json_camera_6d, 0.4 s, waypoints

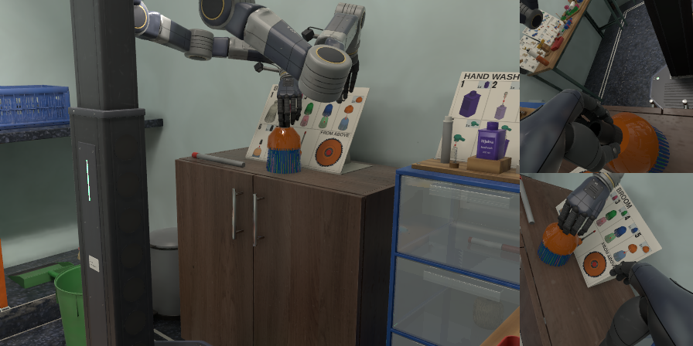R 213 -203 1427, 0 98 21, 8 -21 98, 96, tips 15 -22 118, 21 115 118, 4 116 120, -12 116 116, -28 110 98. L 76 -165 1645, 1 98 20, 9 -20 98, 26, tips 16 -27 124, 21 -68 126, 3 -68 126, -13 -61 122, -27 -62 109. Base. Camera 344, 0 -98 -21
{"right": {"position": [0.213, -0.203, 1.427], "rotation": [-0.997, -0.016, 0.074, 0.076, -0.206, 0.976], "gripper": 0.096, "thumb": [0.015, -0.022, 0.118], "index": [0.021, 0.115, 0.118], "middle": [0.004, 0.116, 0.120], "ring": [-0.012, 0.116, 0.116], "little": [-0.028, 0.110, 0.098]}, "left": {"position": [0.076, -0.165, 1.645], "rotation": [-0.996, -0.008, 0.086, 0.086, -0.204, 0.975], "gripper": 0.026, "thumb": [0.016, -0.027, 0.124], "index": [0.021, -0.068, 0.126], "middle": [0.003, -0.068, 0.126], "ring": [-0.013, -0.061, 0.122], "little": [-0.027, -0.062, 0.109]}, "base": [0.000, 0.000, 0.000]}

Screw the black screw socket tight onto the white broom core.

{"right": {"position": [0.214, -0.203, 1.427], "rotation": [-0.997, -0.016, 0.074, 0.076, -0.206, 0.976], "gripper": 0.096, "thumb": [0.015, -0.022, 0.118], "index": [0.021, 0.115, 0.118], "middle": [0.004, 0.116, 0.120], "ring": [-0.012, 0.116, 0.116], "little": [-0.028, 0.113, 0.096]}, "left": {"position": [0.078, -0.161, 1.648], "rotation": [-0.707, -0.147, 0.691, 0.707, -0.147, 0.692], "gripper": 0.012, "thumb": [0.020, -0.065, 0.107], "index": [0.020, -0.044, 0.117], "middle": [0.005, -0.053, 0.120], "ring": [-0.013, -0.061, 0.122], "little": [-0.027, -0.062, 0.109]}, "base": [0.000, 0.000, 0.000]}
